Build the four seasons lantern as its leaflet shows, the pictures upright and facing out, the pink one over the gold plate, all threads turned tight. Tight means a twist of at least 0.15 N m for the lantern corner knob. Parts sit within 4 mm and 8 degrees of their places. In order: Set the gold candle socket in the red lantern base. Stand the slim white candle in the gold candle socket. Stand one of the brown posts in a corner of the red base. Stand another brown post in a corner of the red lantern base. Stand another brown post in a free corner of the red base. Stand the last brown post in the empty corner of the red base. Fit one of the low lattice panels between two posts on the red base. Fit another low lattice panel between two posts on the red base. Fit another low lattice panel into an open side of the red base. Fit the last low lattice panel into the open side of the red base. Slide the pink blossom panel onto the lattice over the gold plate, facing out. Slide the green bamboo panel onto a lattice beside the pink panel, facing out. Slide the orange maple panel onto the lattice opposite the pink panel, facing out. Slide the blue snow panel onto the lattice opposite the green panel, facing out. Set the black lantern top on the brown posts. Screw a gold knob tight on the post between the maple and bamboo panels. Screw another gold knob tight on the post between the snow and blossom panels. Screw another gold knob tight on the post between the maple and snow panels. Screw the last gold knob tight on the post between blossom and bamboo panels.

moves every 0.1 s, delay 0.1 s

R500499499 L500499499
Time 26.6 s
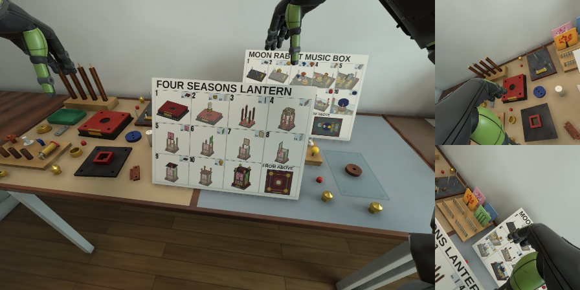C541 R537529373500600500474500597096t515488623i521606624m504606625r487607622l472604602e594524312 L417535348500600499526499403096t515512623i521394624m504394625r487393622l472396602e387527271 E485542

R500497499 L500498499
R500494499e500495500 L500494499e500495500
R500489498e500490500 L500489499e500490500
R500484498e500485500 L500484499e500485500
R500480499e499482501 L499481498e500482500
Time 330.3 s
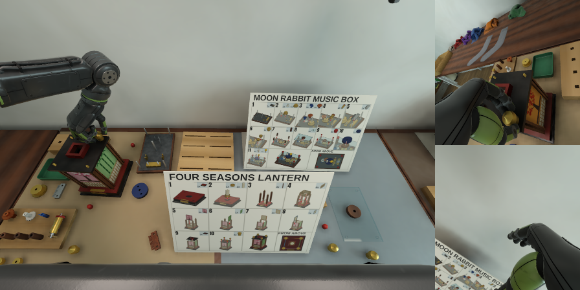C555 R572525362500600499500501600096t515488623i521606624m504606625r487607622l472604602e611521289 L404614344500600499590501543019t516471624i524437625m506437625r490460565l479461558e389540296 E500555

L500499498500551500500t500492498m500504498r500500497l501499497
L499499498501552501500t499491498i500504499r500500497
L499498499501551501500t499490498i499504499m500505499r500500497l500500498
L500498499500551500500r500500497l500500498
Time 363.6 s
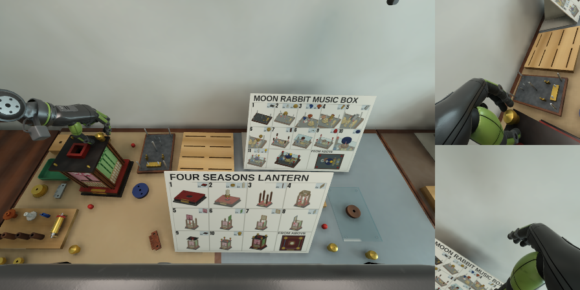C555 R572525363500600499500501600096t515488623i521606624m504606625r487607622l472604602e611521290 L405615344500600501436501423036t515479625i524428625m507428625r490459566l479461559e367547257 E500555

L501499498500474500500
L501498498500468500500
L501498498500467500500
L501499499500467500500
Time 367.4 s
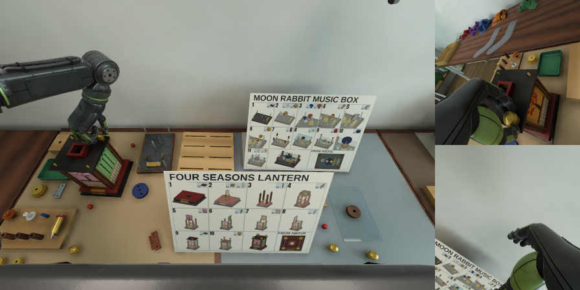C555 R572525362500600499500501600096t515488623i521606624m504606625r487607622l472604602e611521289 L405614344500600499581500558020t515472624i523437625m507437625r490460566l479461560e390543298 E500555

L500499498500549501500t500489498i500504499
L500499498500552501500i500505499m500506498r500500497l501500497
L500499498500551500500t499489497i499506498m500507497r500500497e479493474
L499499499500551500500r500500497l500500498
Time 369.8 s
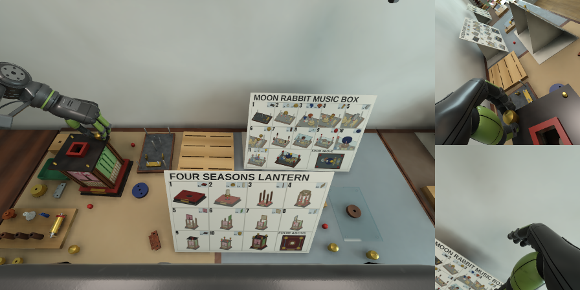C555 R572525363500600499500501600096t515488623i521606624m504606625r487607622l472604602e611521290 L405614344501600500401501513018t516470624i524437625m506438625r490457556l478458551e376550279 E500555

L500499498500552501500
L500499498500552501500e530497538
L500499497500552501500t497490497i499506498m500504498
L499498498500538501500t498495499i499503499m500501500
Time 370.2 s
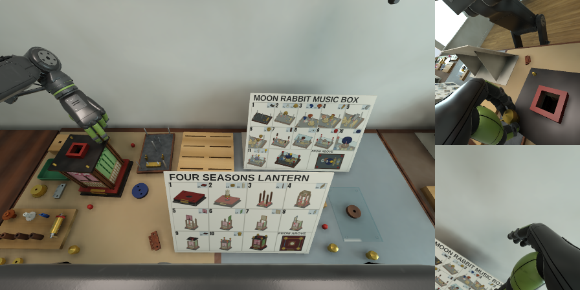C555 R572525362500600499500501600096t515488623i521606624m504606625r487607622l472604602e611521289 L405614344501600500437501578016t516470624i524436626m506440624r490457556l478458551e387549294 E500555

L499498498499518501500t501501500i500501500m500498501
L499499498500504500500t501503500i500498500m500496501
L499499498500499500500t501504500i500496500m500494500
Lt501508500i500491500m500488500r500501502l501501502
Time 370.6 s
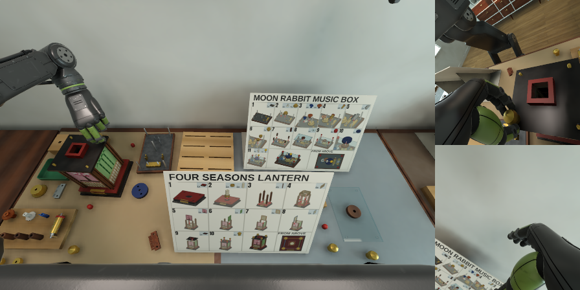C555 R572525362500600499500501600096t515488623i521606624m504606625r487607622l472604602e611521289 L405614344501600499450501586023t516473625i524434626m506436625r490457556l478458551e389549297 E500555

L500499499500498500500t500504500i500496500m500493500r500501504l500501503
L501499499501485500500t499502500l501502504e494498494
L501499499501464500500i500501500r500501506l501502505
L500498498500464499500r500500504
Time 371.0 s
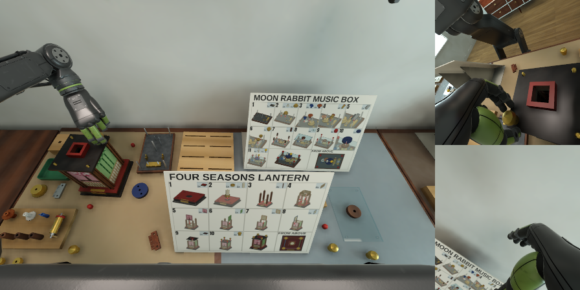C555 R572525362500600499500501600096t515488623i521606624m504606625r487607622l472604602e610521289 L405614344500600500430500571033t515477625i524430626m506429625r490459561l478460555e385549293 E500555

L499498498500481499500r500499503l500500503
Lr500500502l500500502
L502499500500499500500
hold
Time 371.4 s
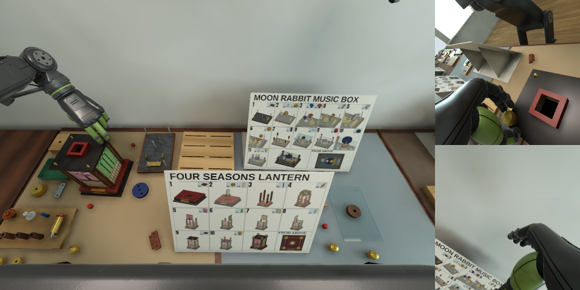C555 R572524362500600499500501600096t515488623i521606624m504606625r487607622l472604602e611521290 L405614344501600500419501558033t515477625i524430626m506429625r490459564l478461559e384549290 E500555

Lt500498500i500502500m500501500r500501502l501500501
L501499498t500495499i499503499m500502499r500501501
L502498498499501501500t501486497i499507498m500506498r500500499l500500499
Lt500495500i500505500m500505500r500500501l500500501
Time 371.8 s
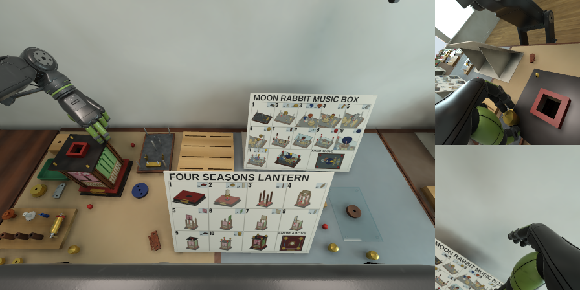C555 R572524362500600499500501600096t515488623i521606624m504606625r487607622l472604602e611521290 L405614344501600499419501558024t516472624i523434625m506432624r490460565l479461559e384549291 E500555

L502498499t499503501i500502501r500500501l500500501
Lt500503501i500498501m500498501
Lt501490498i499502499m500503499r500500498l500500499
Lt502477493i499510497m500510496r500500497l501500497
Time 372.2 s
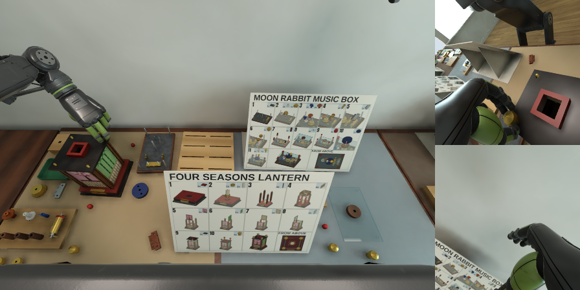C555 R572524362500600499500501600096t515488623i521606624m504606625r487607622l472604602e611521290 L406614344500600499419501559022t515472624i523435625m506434625r490460566l478461560e384549291 E500555

Lt503471490i499514496m500513495r500500497
Lt503474490r500500497l501499497
Li498513496m499512495r500500497
L501499498500506500500r500500497l500500498
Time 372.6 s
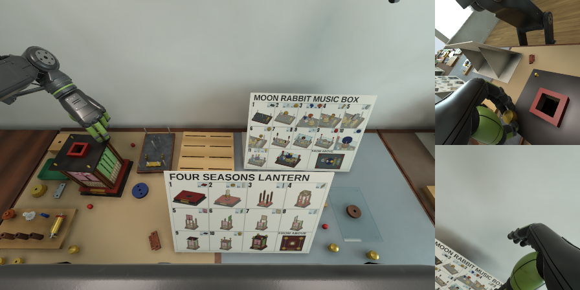C555 R572524362500600499500501600096t515488623i521606624m504606625r487607622l472604602e611521289 L406614344500600499419501559017t516468624i524437625m506436624r490460562l479460556e384549291 E500555

L501499498500514500500r500500497l500500498
L501499499500520501500l500500498e513498514
L501499499500522501500t501474490r500499497l500499498
L501499498500523500500
